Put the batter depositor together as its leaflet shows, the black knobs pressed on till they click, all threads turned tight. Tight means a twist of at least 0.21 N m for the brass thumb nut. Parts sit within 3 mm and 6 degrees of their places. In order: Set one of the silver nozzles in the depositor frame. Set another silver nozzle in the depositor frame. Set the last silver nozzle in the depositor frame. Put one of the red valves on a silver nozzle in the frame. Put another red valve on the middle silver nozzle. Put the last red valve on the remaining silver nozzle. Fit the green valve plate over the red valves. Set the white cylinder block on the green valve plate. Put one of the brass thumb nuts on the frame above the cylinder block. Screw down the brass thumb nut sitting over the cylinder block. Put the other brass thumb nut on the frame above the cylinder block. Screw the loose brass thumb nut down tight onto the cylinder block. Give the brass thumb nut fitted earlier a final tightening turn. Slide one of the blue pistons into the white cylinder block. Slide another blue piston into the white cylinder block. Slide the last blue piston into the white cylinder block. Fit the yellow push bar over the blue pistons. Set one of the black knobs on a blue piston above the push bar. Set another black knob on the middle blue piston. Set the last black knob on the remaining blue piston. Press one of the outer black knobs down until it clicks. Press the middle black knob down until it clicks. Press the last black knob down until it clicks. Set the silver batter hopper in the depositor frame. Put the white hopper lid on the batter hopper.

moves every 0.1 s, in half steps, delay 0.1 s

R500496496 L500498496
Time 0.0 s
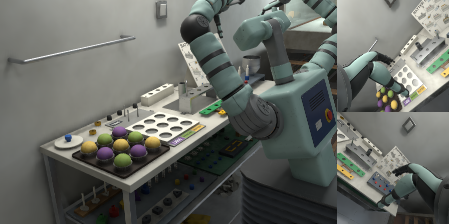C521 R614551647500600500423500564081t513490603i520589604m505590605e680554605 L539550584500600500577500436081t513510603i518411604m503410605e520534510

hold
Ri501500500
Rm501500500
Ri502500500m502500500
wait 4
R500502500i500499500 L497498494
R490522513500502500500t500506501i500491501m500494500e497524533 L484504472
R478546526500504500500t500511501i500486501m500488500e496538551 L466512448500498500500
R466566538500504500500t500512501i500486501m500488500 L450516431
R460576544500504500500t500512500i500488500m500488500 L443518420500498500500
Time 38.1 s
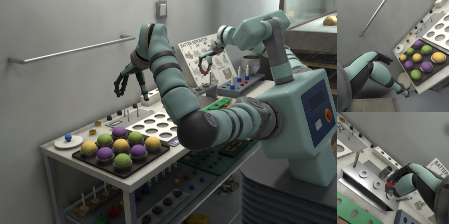C521 R538603644495600492419500559011t513526604i520549606m505550604e631585646 L471578489500600499582500443081t513510603i518411604m503410605e514577421

R436536451499484502500
R451548462499488502500
R471550478
R489542491502498501500
R499522497
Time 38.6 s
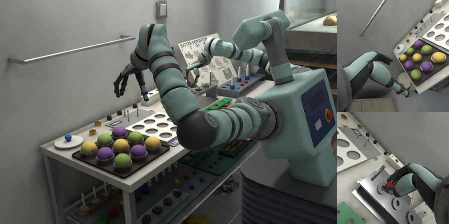C521 R524615633495599491413500549011t513526604i520549606m505550604e616592645 L471578489500600500582500443081t513510603i518411604m503410605e514577421

hold
hold
hold
hold
R503500499496500502500
R504502500494500506500
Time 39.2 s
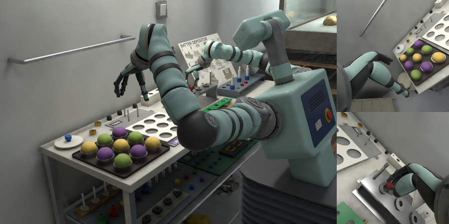C521 R524617633495599491413500549011t513526604i520549606m505550604e616594645 L471578489500600500582500443081t513510603i518411604m503410605e514577421

R504502500495500504500
R504502500
R503506499
R503506499
R502504501
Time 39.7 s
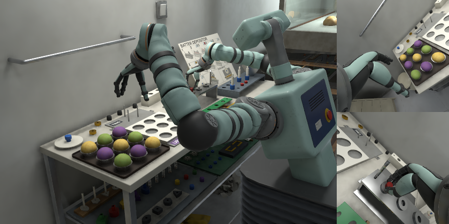C521 R524619633493599488413500549011t513526604i520549606m505550604e617596646 L471578489500600500582500443081t513510603i518411604m503410605e514577421

R502504501
R503504499m500497499
hold
hold
Rt500505499i500496499m500499500
R503500499t501500500i500499500m500499500
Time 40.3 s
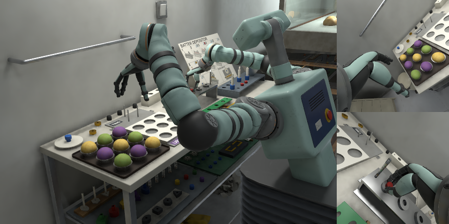C521 R524620633493599488413499549011t513526604i520549606m505550604e618596646 L471578489500600500582500443081t513510603i518411604m503410605e514577421

Rt500499500i500501500m500501500
R503498499t500498500i499502500m500502500
Rt500498500i499503500m500503500
Rt500497500i500503500m500504500
R503494499t500494500i500509499m500509500
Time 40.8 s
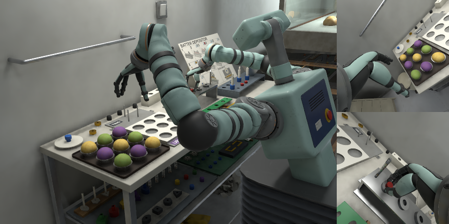C521 R524620633493599488413500549015t513524604i520552606m505551604e618596646 L471578489500600500582500443081t513510603i518411604m503410605e514577421

R503488499t500496500m500510501
R502464501i500506500m501506501
R505438503i500502500m501501501
R521422512500502500500
R538416527500504500500m500499500
